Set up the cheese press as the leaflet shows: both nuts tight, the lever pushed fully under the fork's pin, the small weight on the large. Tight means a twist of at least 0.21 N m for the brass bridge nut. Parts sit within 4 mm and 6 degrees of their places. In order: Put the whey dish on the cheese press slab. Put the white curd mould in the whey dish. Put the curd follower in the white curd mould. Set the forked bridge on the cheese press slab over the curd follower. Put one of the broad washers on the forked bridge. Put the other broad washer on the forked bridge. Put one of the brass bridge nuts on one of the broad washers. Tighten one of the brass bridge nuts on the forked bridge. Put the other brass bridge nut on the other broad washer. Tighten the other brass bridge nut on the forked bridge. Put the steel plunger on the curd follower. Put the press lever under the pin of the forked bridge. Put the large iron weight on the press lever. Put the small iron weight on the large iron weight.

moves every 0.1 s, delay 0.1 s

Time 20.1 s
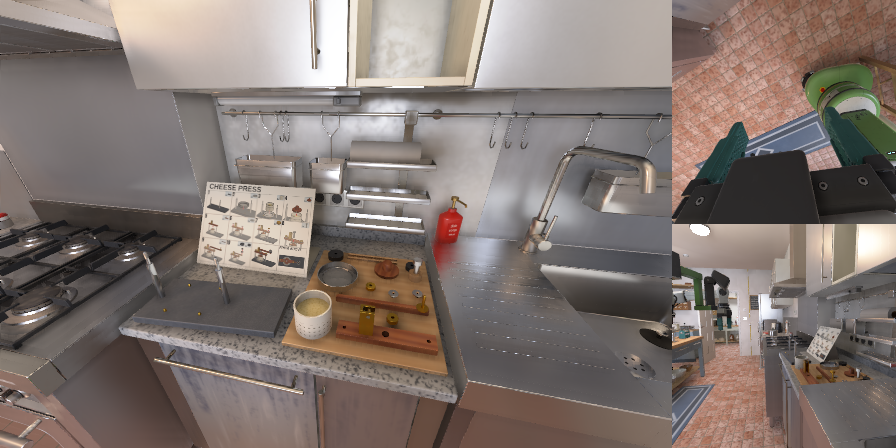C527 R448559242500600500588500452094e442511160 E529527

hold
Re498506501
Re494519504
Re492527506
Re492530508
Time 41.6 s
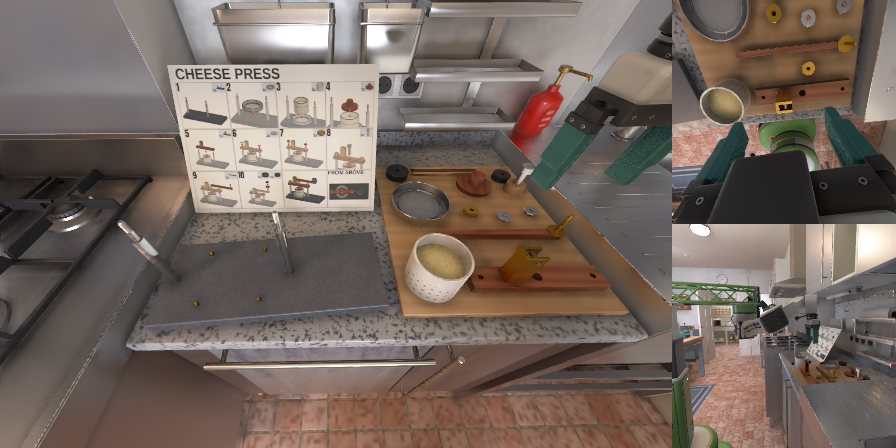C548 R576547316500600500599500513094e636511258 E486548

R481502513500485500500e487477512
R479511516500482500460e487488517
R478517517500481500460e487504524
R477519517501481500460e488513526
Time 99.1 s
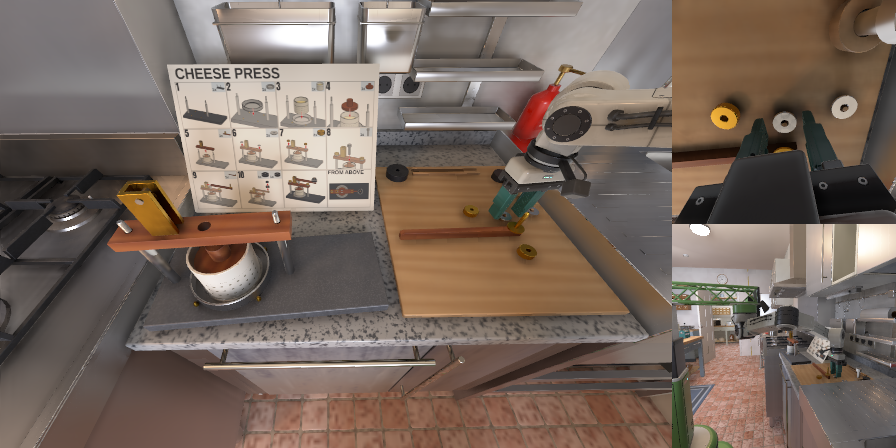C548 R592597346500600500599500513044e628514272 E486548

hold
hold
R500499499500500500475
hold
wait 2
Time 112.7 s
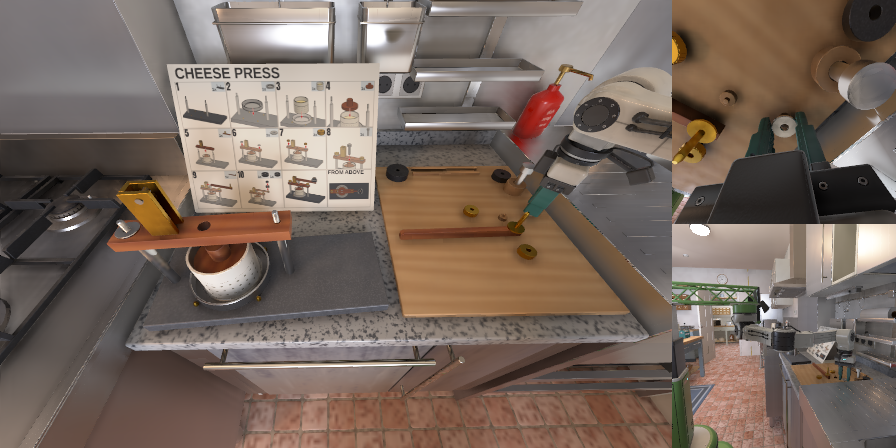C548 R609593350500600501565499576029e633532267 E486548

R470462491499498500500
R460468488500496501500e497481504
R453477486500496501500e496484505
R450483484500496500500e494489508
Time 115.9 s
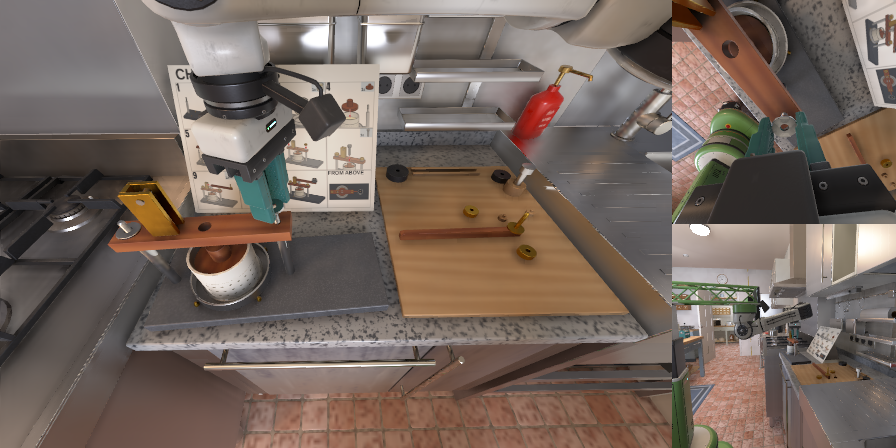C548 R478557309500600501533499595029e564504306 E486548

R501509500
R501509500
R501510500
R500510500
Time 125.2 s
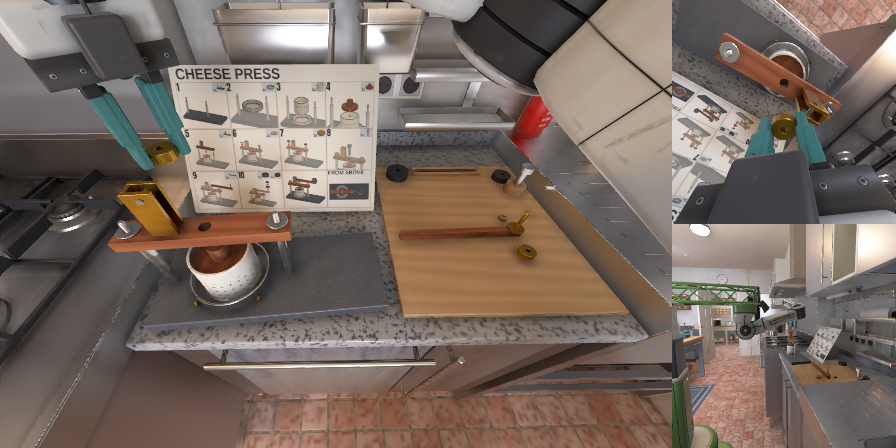C548 R446536310500600500437500422029e526502301 E486548

R459493488501482501500e457499483
R468507490501486501500e469506489
R478522493500491501500e482513496
R489538497500496500500e495521504
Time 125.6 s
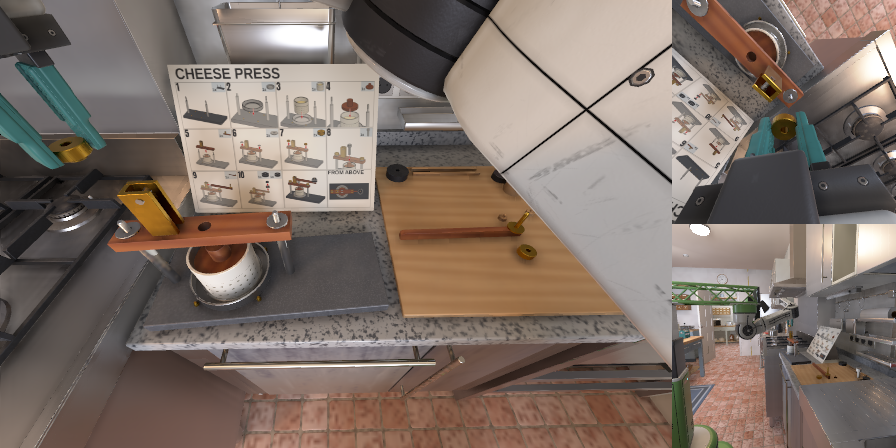C548 R431536305499600500457500410029e512504296 E486548

R496545499e503525508
R500539500e506522508
R501526500e506516506
R501512500e504508503
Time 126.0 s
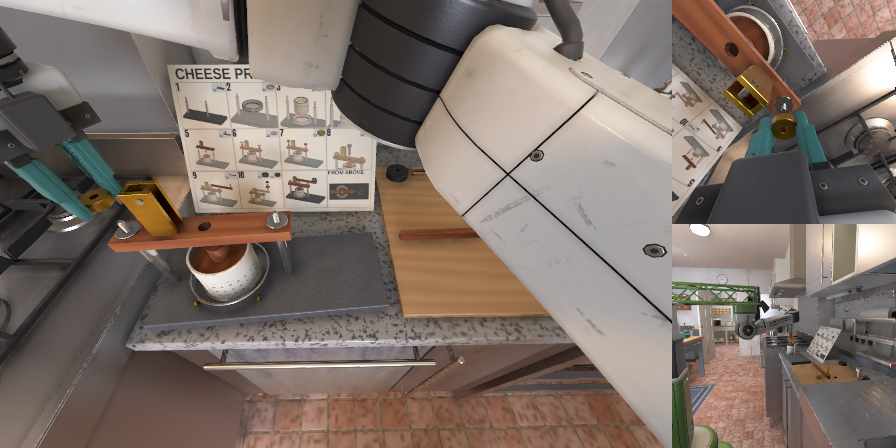C548 R429553304499600500459500409029e513513299 E486548

Re502502501
R500500500
hold
hold
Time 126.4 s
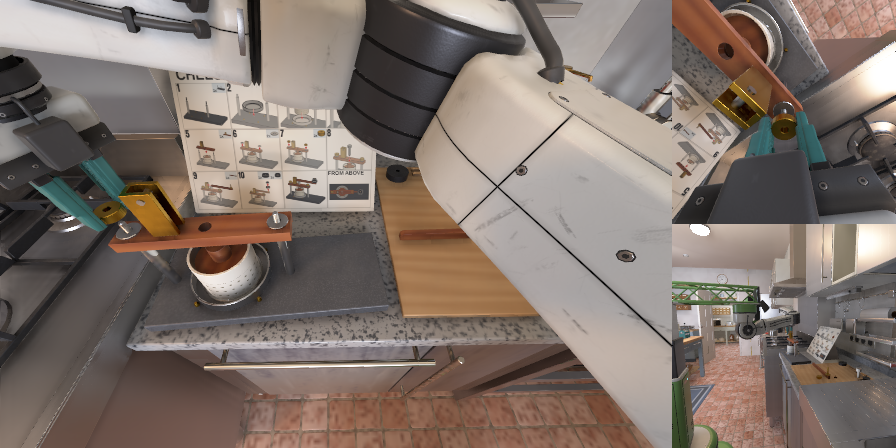C548 R429555304499600500459500409029e513514299 E486548

R501502499499499500500
R502505499
R502507500
R501508500
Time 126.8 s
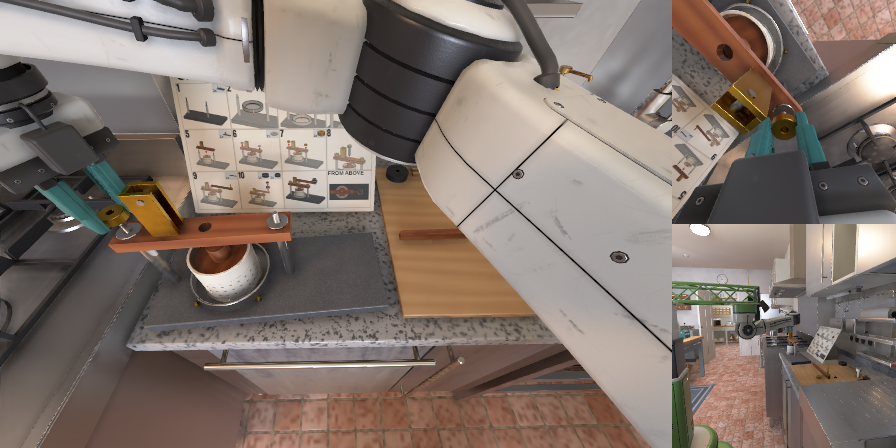C548 R429557304499600499460499409029e514515300 E486548

R500508500
R500507500
R500504500
hold
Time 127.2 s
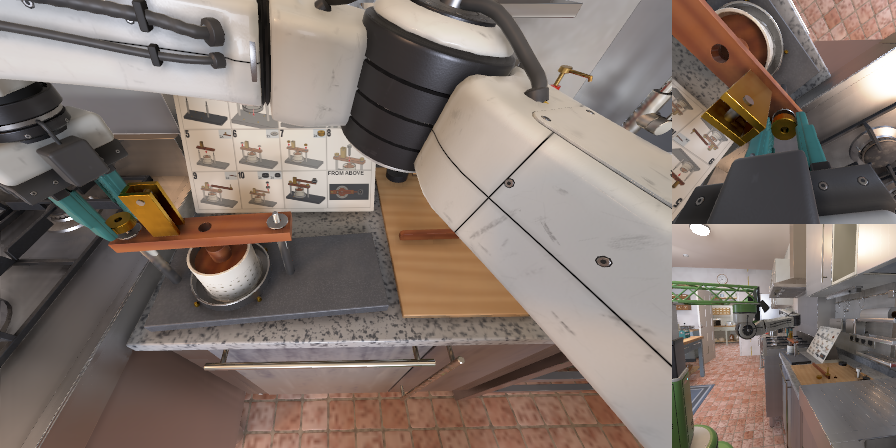C548 R429560304499600499460499409029e514517300 E486548

hold
R500501500500525500500e503497500
R500501500500550500500
R500501500500561500500e502493499
R501501500500561500500
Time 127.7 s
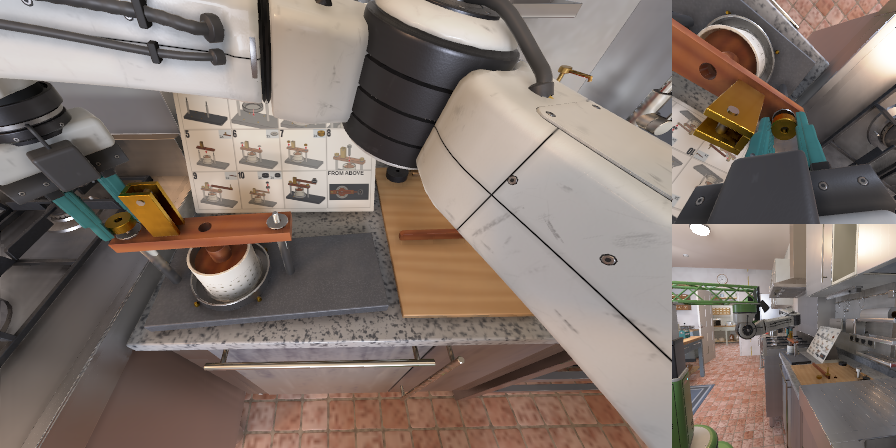C548 R429560304499600500423499436029e515515300 E486548

R501501500500562500500
R501501500500562500500e502495500
R501501500500562500500
R501501500500561500500e501492499
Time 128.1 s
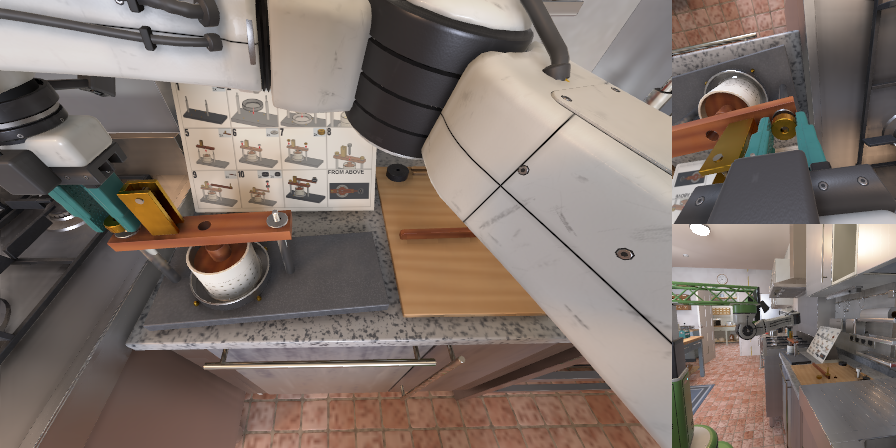C548 R429560304499600501402499519029e515513300 E486548

R501501500500561500500
R501501500500562500500e500491498
R501501500500562500500
R501501500500562500500e500492498
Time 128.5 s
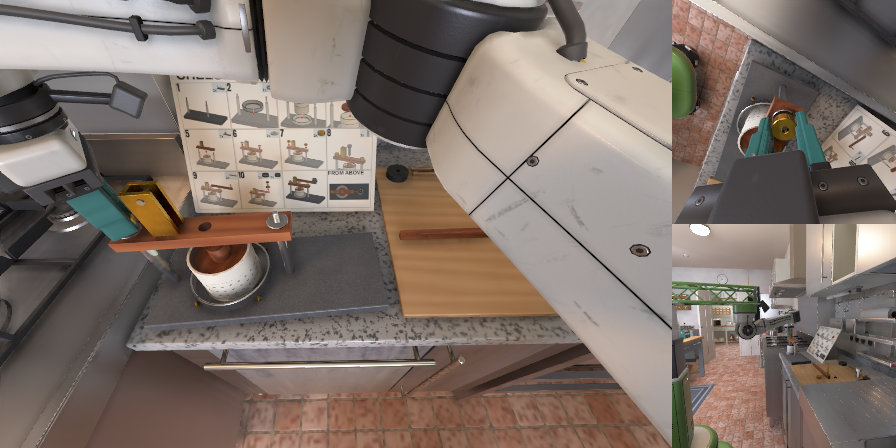C548 R429560304500600501453499588029e515509299 E486548

R501501500500562500500
R502501500500562500500e500491498
R502501500500561500500
R502501499500561500500e500489497
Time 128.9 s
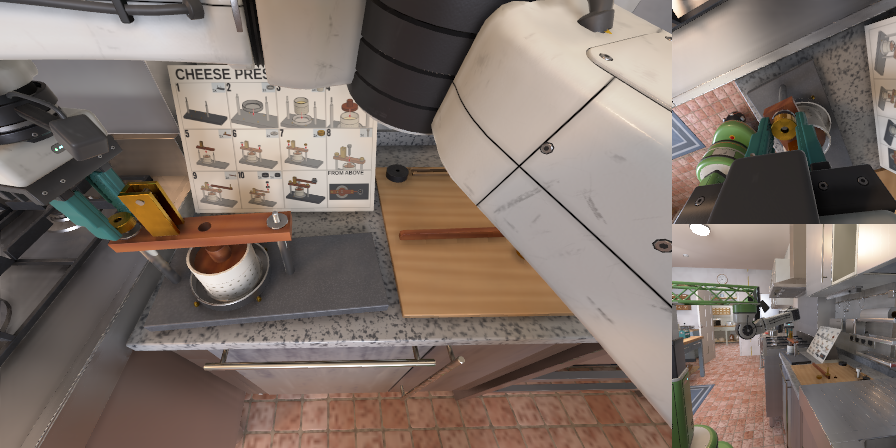C548 R429560304500600501540499592029e515506298 E486548

R501501499499562500500
R501501499499562500500e499489496
R501501499499562500500
R501501499499561500500e499489496
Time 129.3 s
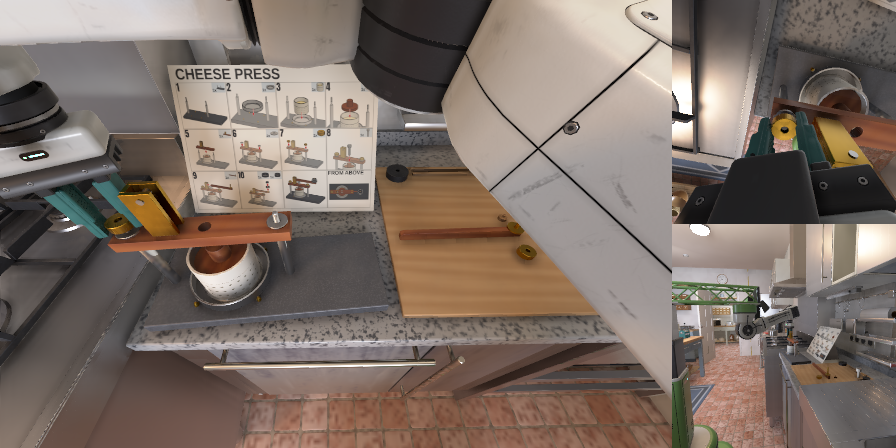C548 R429560304500600500596500527029e514501296 E486548

R501501499499561500500
R501501499500562500500e499487495
R501501499500562500500
R501501499500557500500e499487494
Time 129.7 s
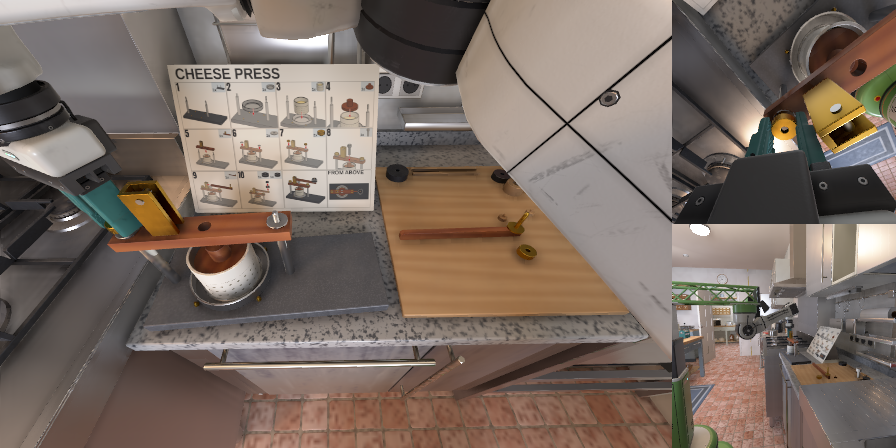C548 R429560305500600500581500442029e514497294 E486548

R501501499500536500500
R501501499500514500500
hold
hold
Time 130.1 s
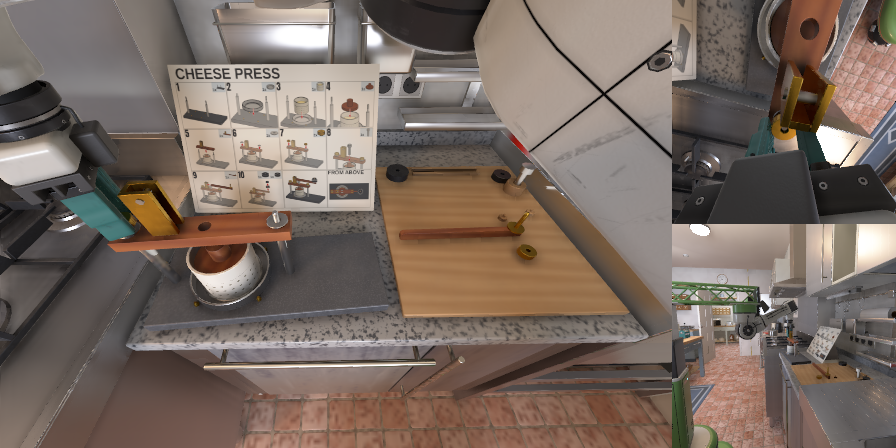C548 R429560304500600500549500413029e514494293 E486548

R501501499499500500510
R501501499499500500505
R501501499500499499500
hold
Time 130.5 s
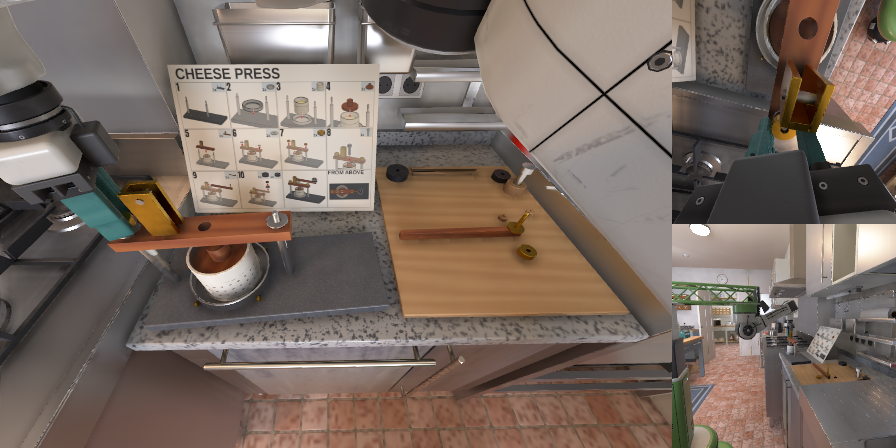C548 R429560304500600499548499412036e514494293 E486548

R499499500500496500500
R500499500500476500500
R500500500500455500500e502518509
R500500500500444500500
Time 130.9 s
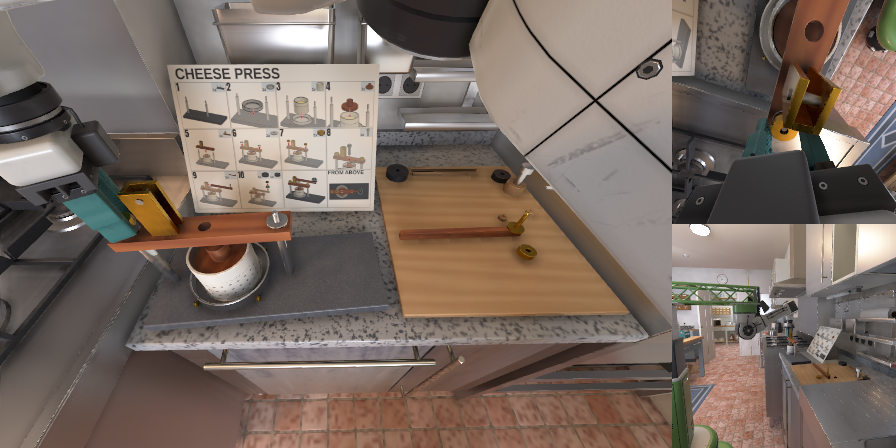C548 R429560304500600499567499426034e514498295 E486548

R500500500500442500500
R500500500500442500500
R500500500500443500500e500510503
R500499500500442500500
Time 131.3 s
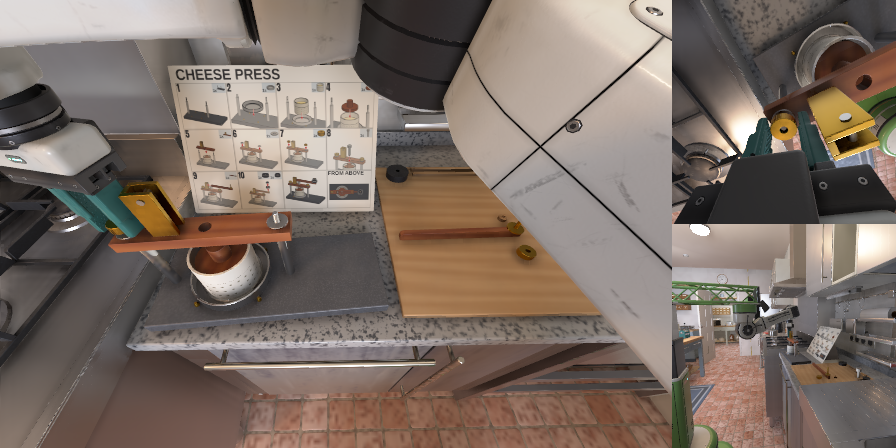C548 R429561304501600500600499501034e515505297 E486548

R500499500500442500500e500507502
R501500500500442500500
R501500500500442500500e500503501
R500500500500442499500e500500499
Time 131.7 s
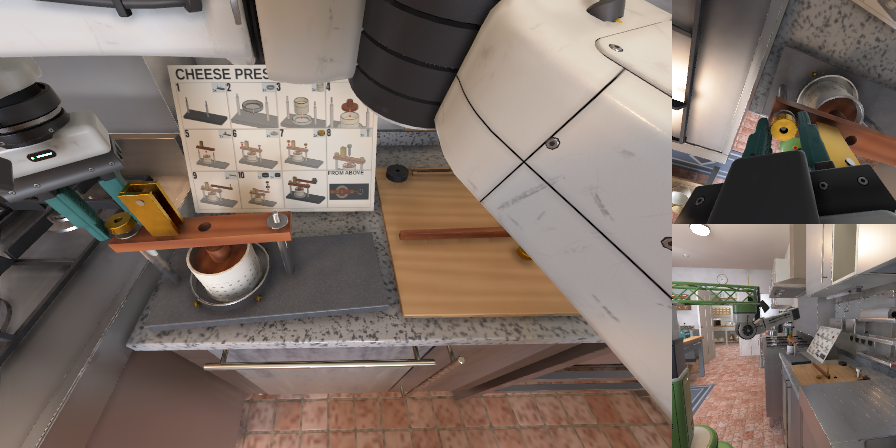C548 R429560304500600500566500575034e515507298 E486548

R499499500501442500500
R500500499500442500500e500506502
R501500500500442500500
R500499499500442500500
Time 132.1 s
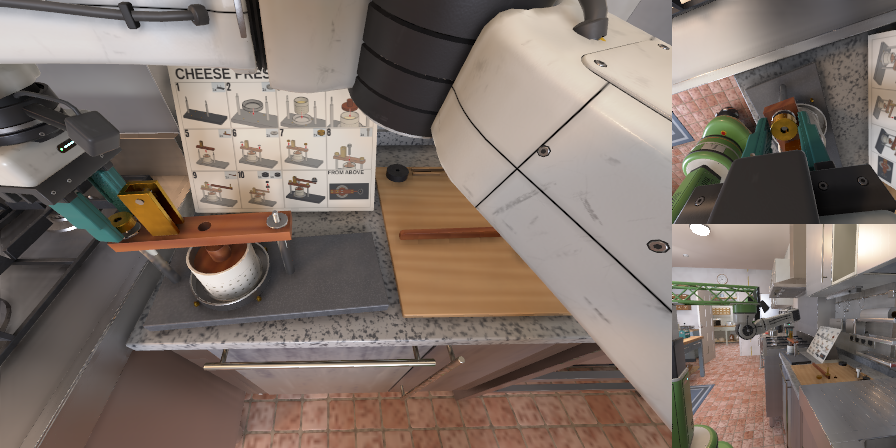C548 R429560304500600501487499599034e515509299 E486548

R500500500500442500500e500507502
R500500500500442500500
R500499500501442500500e500504501
R500500500501442500500
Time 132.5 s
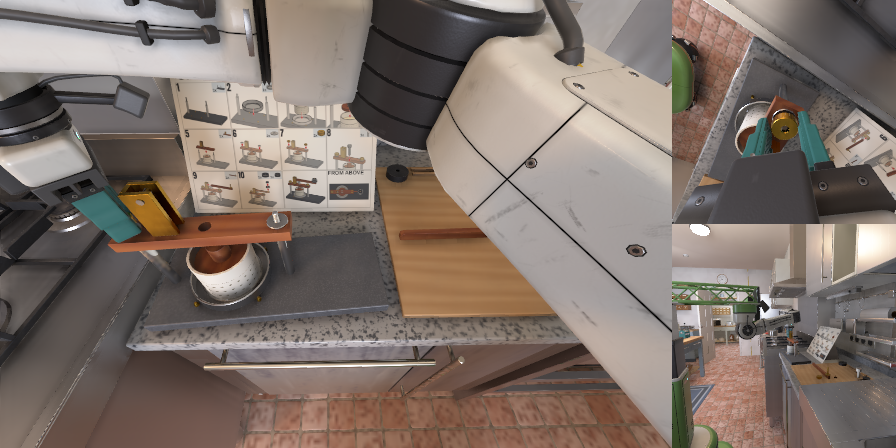C548 R429560304499600501417499556034e515513300 E486548

R500499499500442500500e500505501
R500500500500442500500
R500500500500442500500e499506501
R500501499500442500500
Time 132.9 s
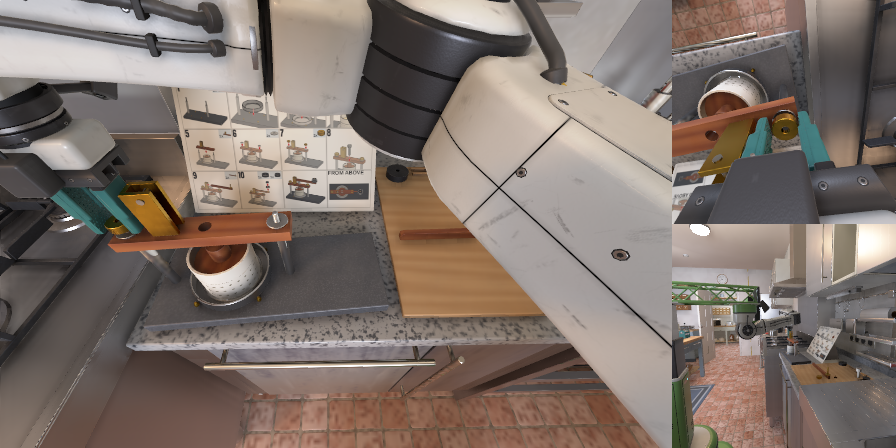C548 R429560305499600500403499475034e515515300 E486548

R500499499500442500500e499503500
R500500500500442500500
R500499500500446500489e499501499
R500500500500466500500
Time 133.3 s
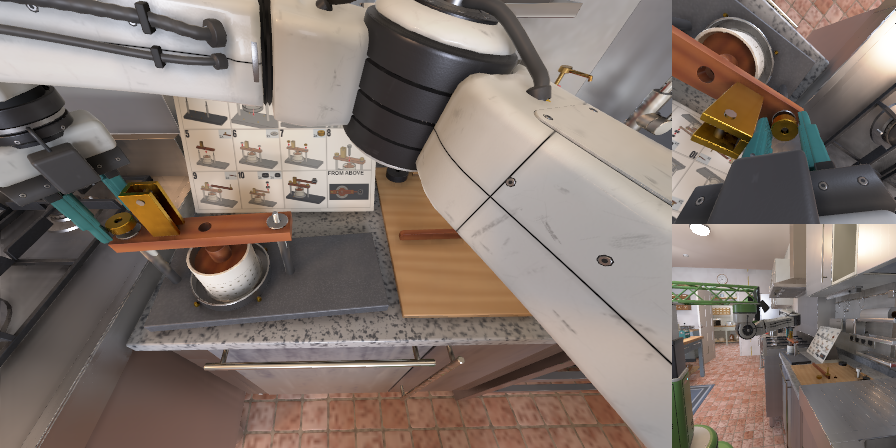C548 R429561304499600499454499411034e514517300 E486548

R500499500500487500500
hold
hold
hold
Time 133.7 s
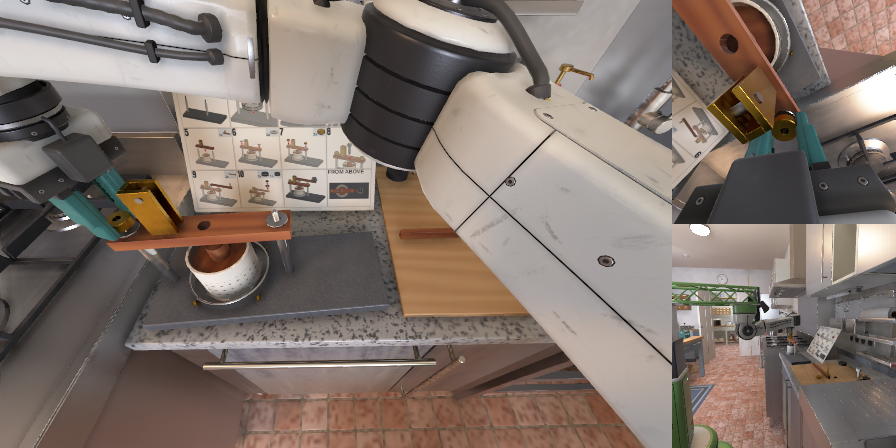C548 R429560304500600499473499404029e514516300 E486548

R500499500500504500492
R500500500500524500500
R500500500500546500500
R500500500500557500500e501494500
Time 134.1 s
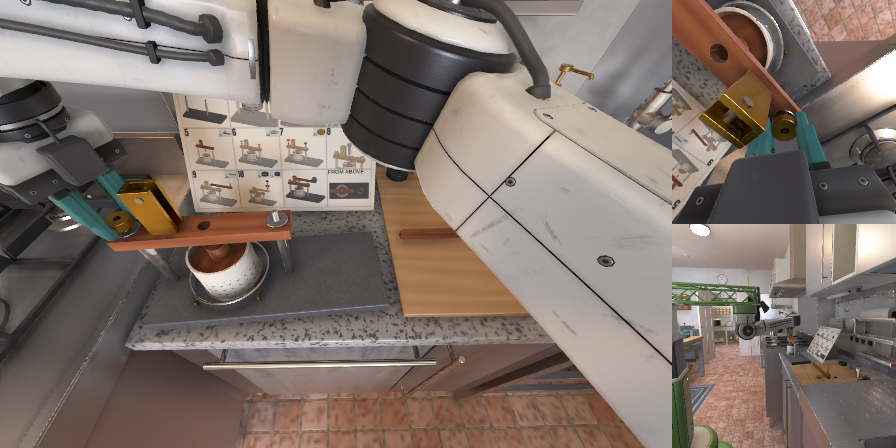C548 R429560304499600499443499418029e514516300 E486548

R500500500500558500500
R500500500500559500500
R500500500500559500500e501493499
R500500500500559500500
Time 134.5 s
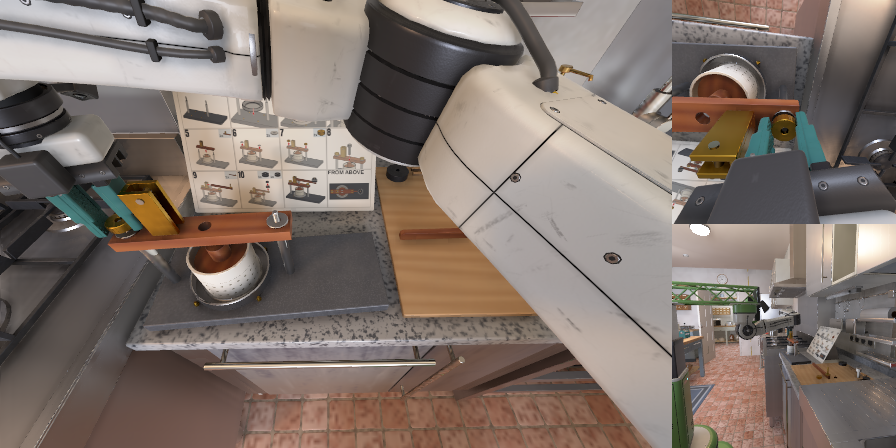C548 R429560304499600500401499489029e515514300 E486548

R501500501500559500500
R501500501500559500500e501493499
R501500500500559500500
R501500500500559500500
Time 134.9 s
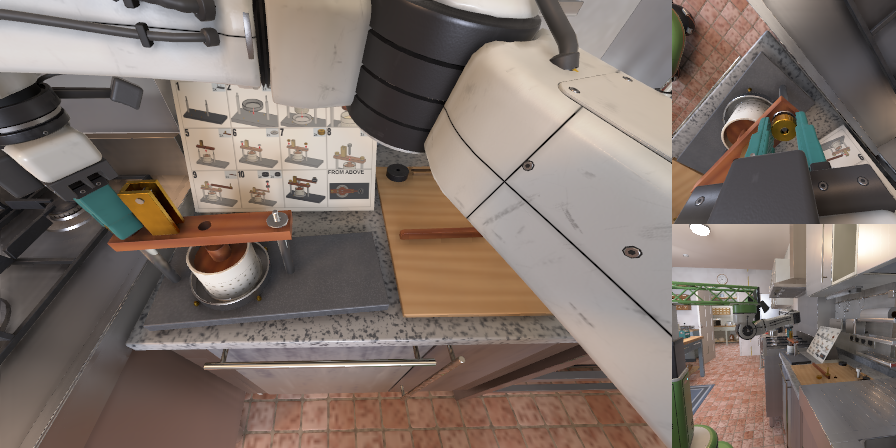C548 R429560304499600501427499568029e515511299 E486548

R501500500500559500500e500493499
R501500500500559500500
R502500500500559500500e500490498
R502500500500559500500
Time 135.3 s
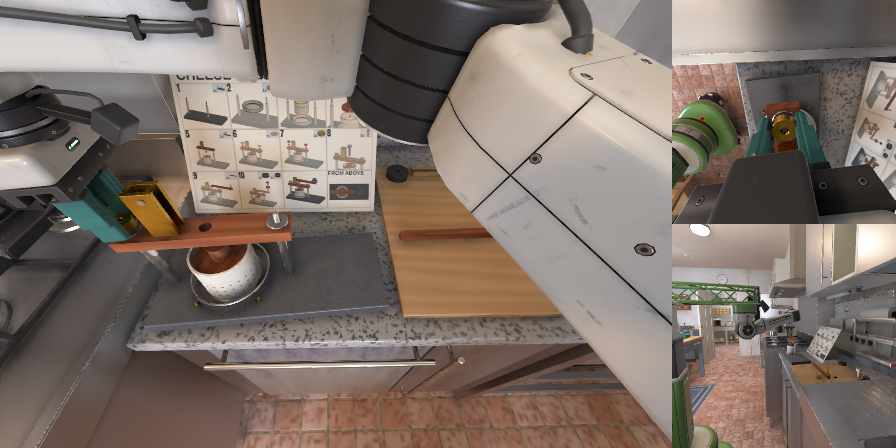C548 R429561304500600501504499600029e515509299 E486548

R502500500500559499500e500491497
R502500499500559499500
R502500499500559500500e500489497
R502500499499559500500
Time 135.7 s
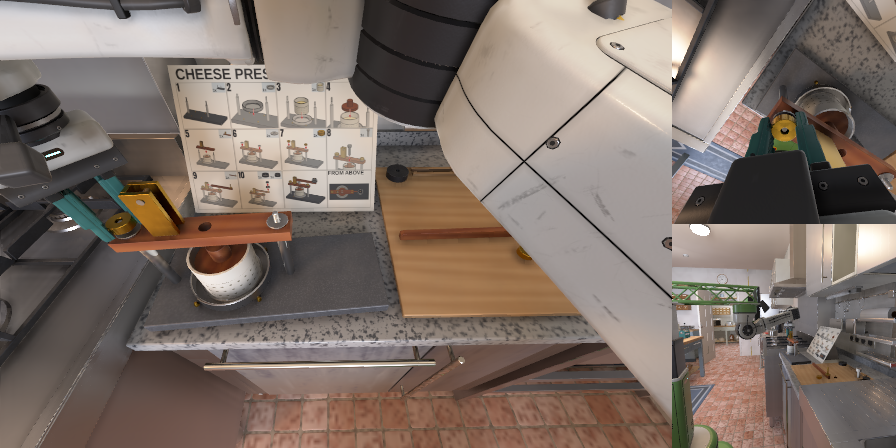C548 R429561304500600501578499562029e515505298 E486548

R502500499499559500500
R502500499499559500500e500489497
R501500499499559500500
R501500499499559500500
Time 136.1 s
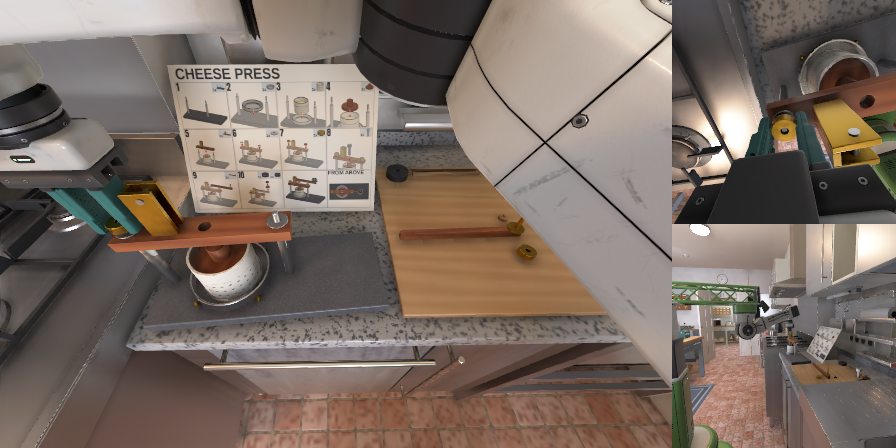C548 R429561305500600500598500481029e515501296 E486548

R501499499500559500500e499488495
R501500499500559500500
R501500499499555500500e499486494
R501499499499535500500
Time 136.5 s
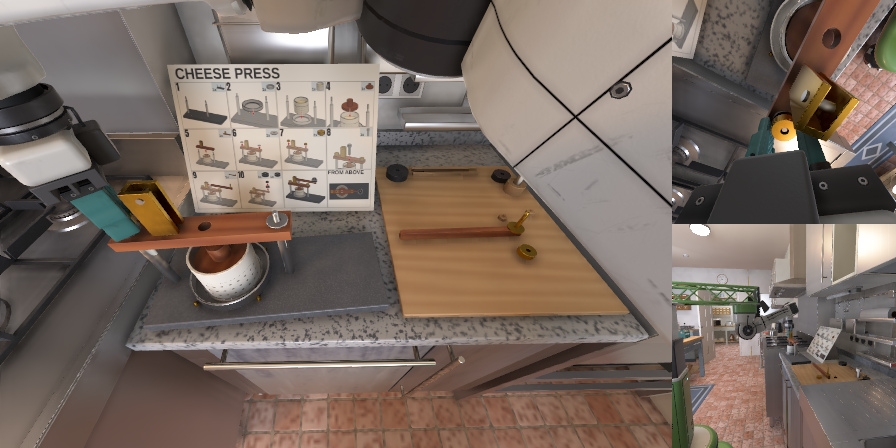C548 R429561304500600499552500414029e514496294 E486548

R501499499500514500500
hold
hold
R500499499500499499510
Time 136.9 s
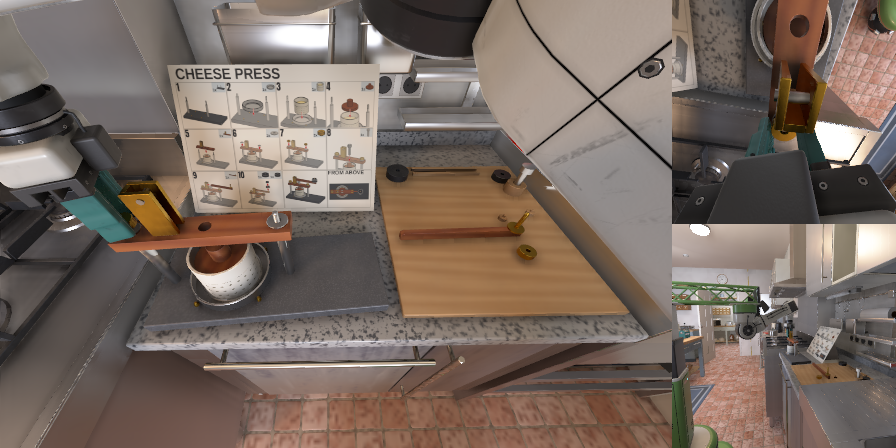C548 R429561304499600499540500409029e515495294 E486548

R500499499500499499505
hold
hold
R500500500500496500500
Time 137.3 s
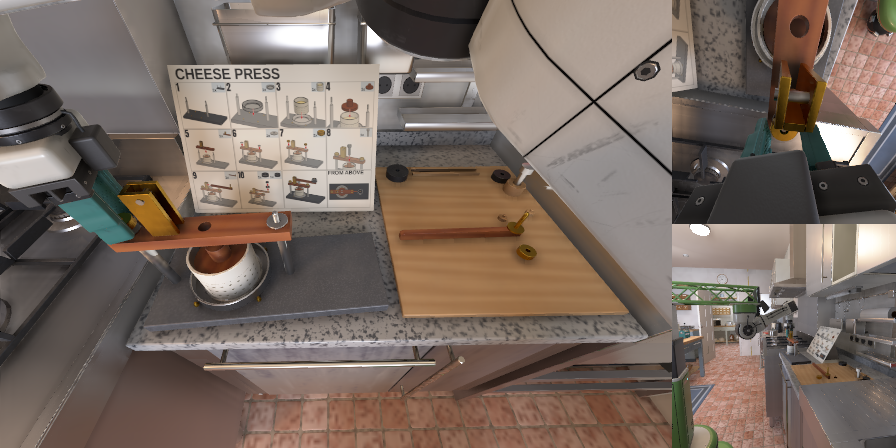C548 R429561304500600499541499409038e514495294 E486548

R500500500500477500500
R501500500500455500500
R501500500500444500500e501511505
R500500500500442500500
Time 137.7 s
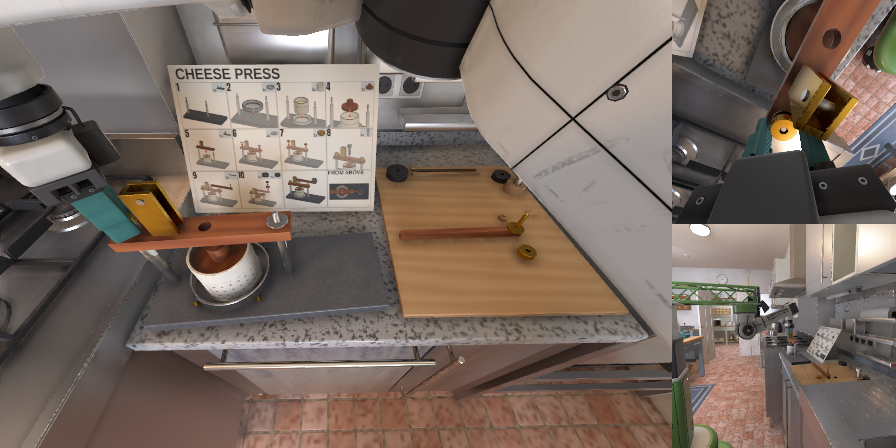C548 R429561304500600500582499443034e515499295 E486548

R500499500500442500500e500510504
R501500500500442500500
R501499500500442499500e500509503
R500500500500442499500
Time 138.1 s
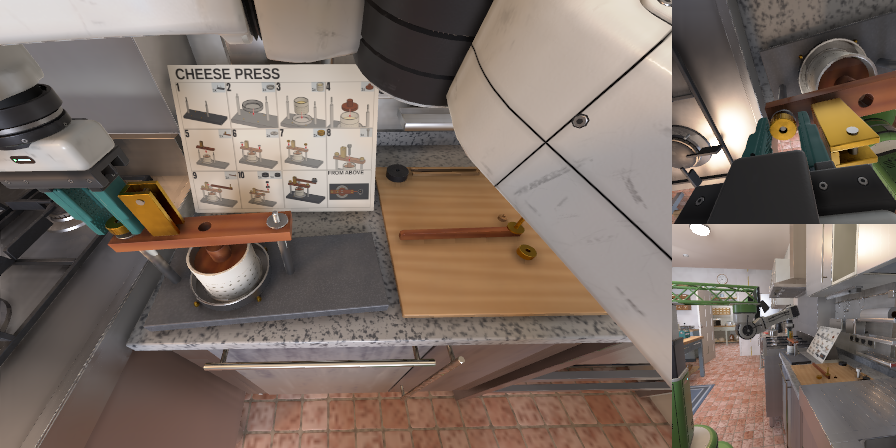C548 R429561304501600500597499524034e515503297 E486548

R499499500500442500500e499508502
R500500500500443500500
R500499500500443500500e501507502
R500500500500442500500
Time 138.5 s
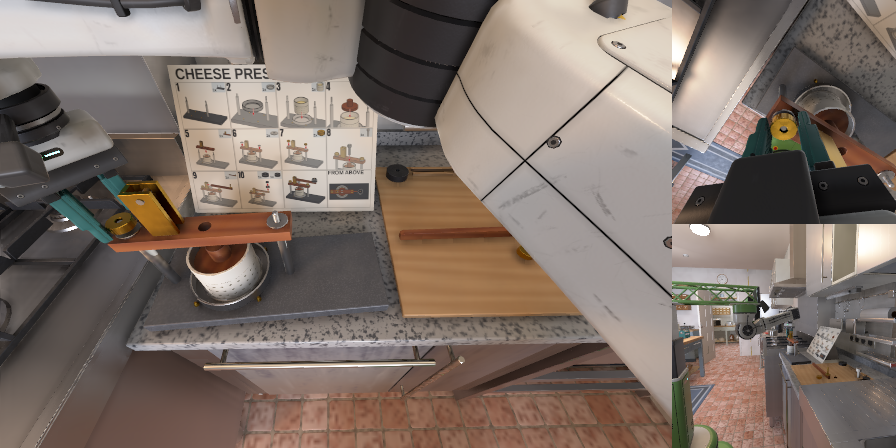C548 R429560304501600501547499588034e515507298 E486548

R500500500500442500500e501507502
R500500500500442500500
R500500499500442500500e500507502
R500500500500442500500
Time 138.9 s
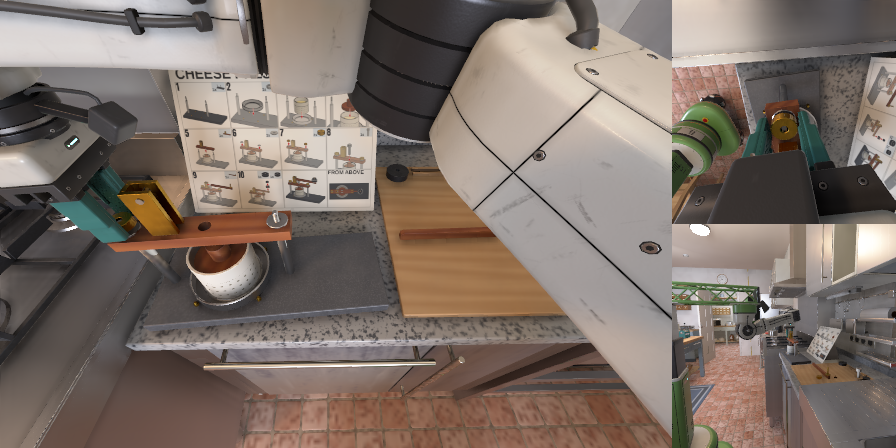C548 R429561304500600501465499594034e515510299 E486548

R500499500501442500500e501507502
R500500500501442500500
R500500499500442500500e500504501
R500500500500442500500
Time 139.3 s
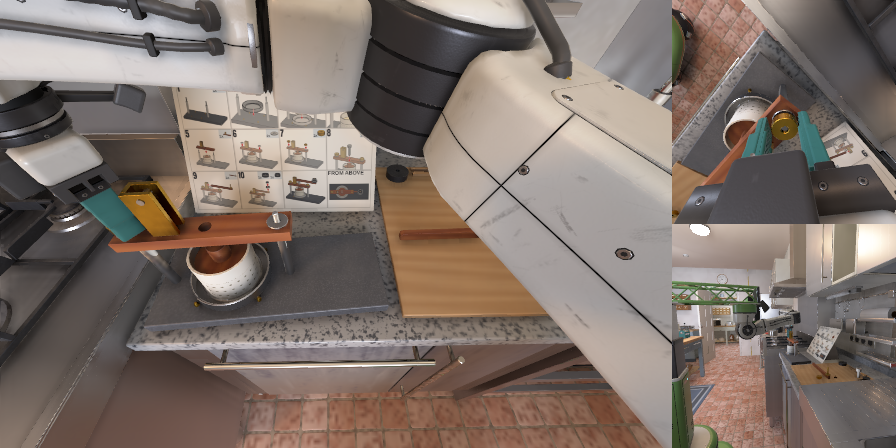C548 R429561304499600501407499536034e515514300 E486548

R500499500500442500500e499503500
R500500500500442500500
R500499499500442500500
R500500499500442500500e499503500
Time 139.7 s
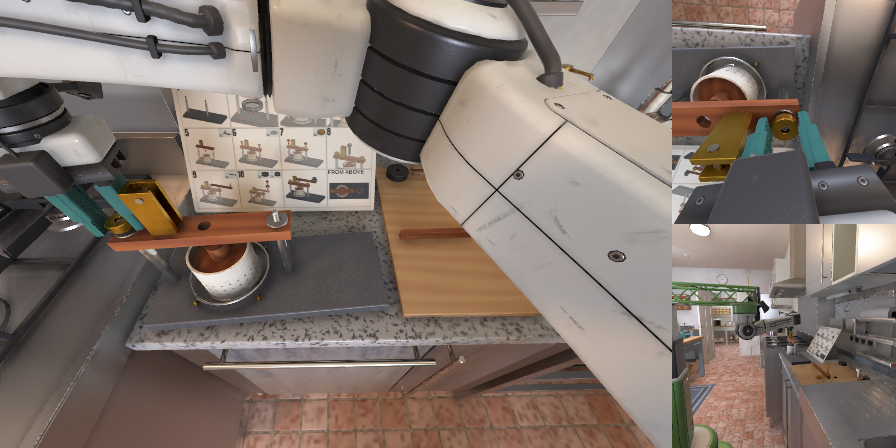C548 R429560304499600500411499454034e515516300 E486548

R500500499501442500500
R500499500501446500489
R500499500500465500500
R500500500
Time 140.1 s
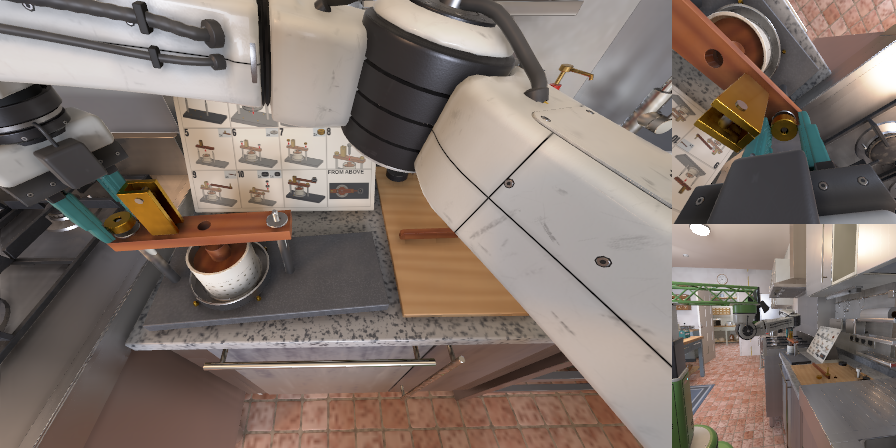C548 R429560304499600500463499407034e514517300 E486548

R501500500500498500500
hold
hold
R501500499500504500492
R501500500500524500500e500494500
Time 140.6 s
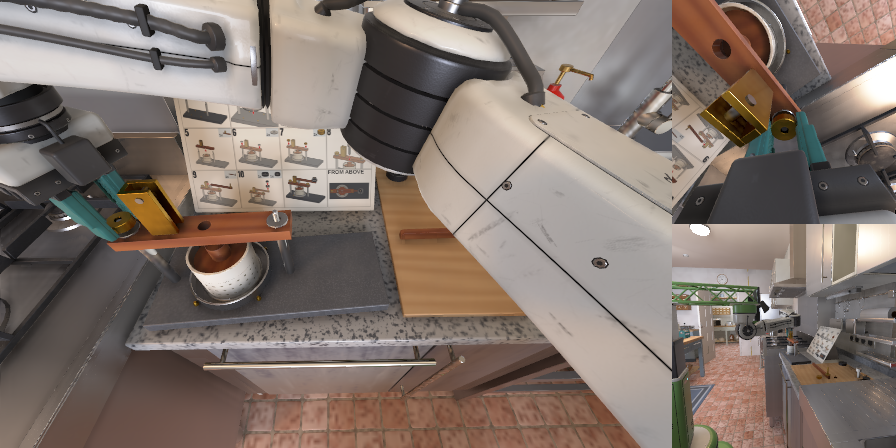C548 R429560304499600500464499407029e514517300 E486548

R500500500500545500500
R500500500500556500500
R501500500500558500500e501495500
R501500500500558500500
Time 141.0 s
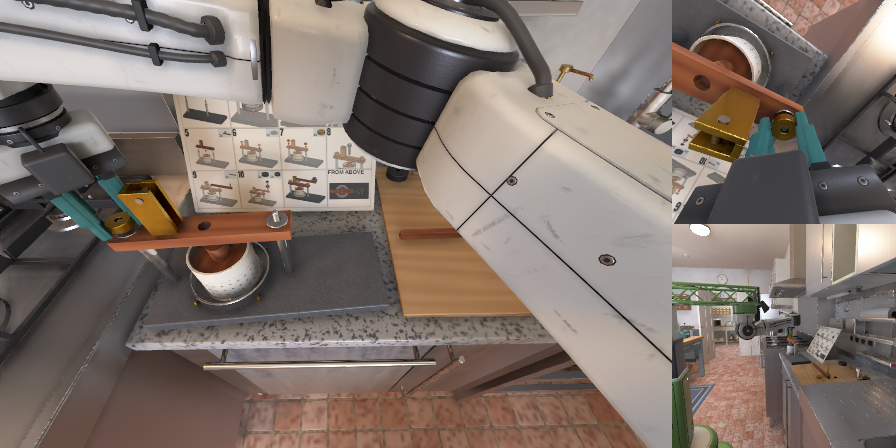C548 R429560304499600500416499446029e515515300 E486548

R501500500500558500500e501492499
R501500500500558500500
R501500500500558500500
R501500500500558500500e501493499
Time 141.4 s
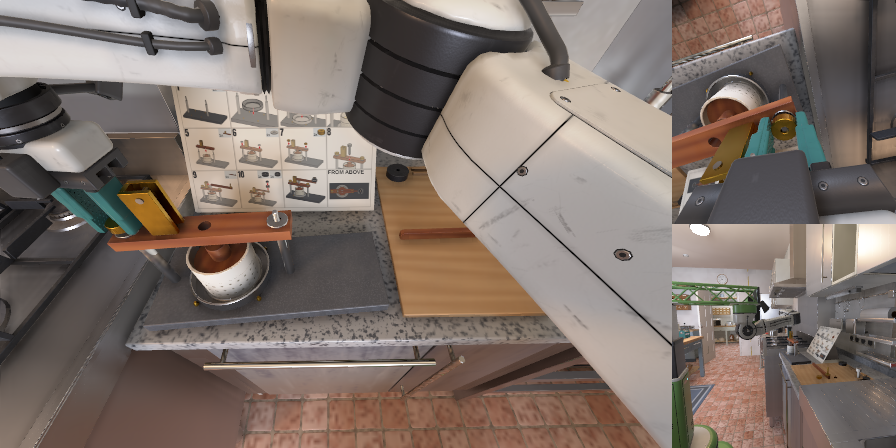C548 R429560304499600501404499527029e515513300 E486548

R501500500500558500500
R501500500500558500500e501493499
R501500500500558500500
R501500500500558500500e501492498
